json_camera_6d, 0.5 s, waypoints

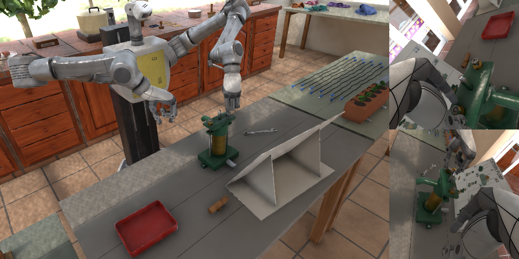R -105 -35 935, 3 82 57, 98 -12 13, 12, tips 15 31 135, 17 71 136, 7 47 80, -11 43 71. L 135 -76 1057, 4 82 58, 1 -58 82, 10, tips 15 -32 134, 16 -70 135, 7 -47 79, -11 -44 71. Base. Camera 765, -3 -82 -57
{"right": {"position": [-0.105, -0.035, 0.935], "rotation": [-0.180, -0.560, 0.809, 0.983, -0.124, 0.133], "gripper": 0.012, "thumb": [0.015, 0.031, 0.135], "index": [0.017, 0.071, 0.136], "middle": [0.007, 0.047, 0.080], "ring": [-0.011, 0.043, 0.071]}, "left": {"position": [0.135, -0.076, 1.057], "rotation": [-0.999, 0.021, 0.033, 0.015, -0.577, 0.817], "gripper": 0.010, "thumb": [0.015, -0.032, 0.134], "index": [0.016, -0.070, 0.135], "middle": [0.007, -0.047, 0.079], "ring": [-0.011, -0.044, 0.071]}, "base": [0.000, 0.000, 0.000]}

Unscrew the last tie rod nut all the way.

{"right": {"position": [-0.105, -0.035, 0.935], "rotation": [-0.180, -0.560, 0.808, 0.983, -0.124, 0.133], "gripper": 0.012, "thumb": [0.015, 0.031, 0.135], "index": [0.016, 0.070, 0.136], "middle": [0.007, 0.047, 0.079], "ring": [-0.011, 0.044, 0.071]}, "left": {"position": [0.137, -0.076, 1.056], "rotation": [-0.522, -0.476, 0.708, 0.853, -0.319, 0.414], "gripper": 0.011, "thumb": [0.015, -0.032, 0.134], "index": [0.016, -0.069, 0.135], "middle": [0.007, -0.047, 0.080], "ring": [-0.011, -0.044, 0.070]}, "base": [0.000, 0.000, 0.001]}
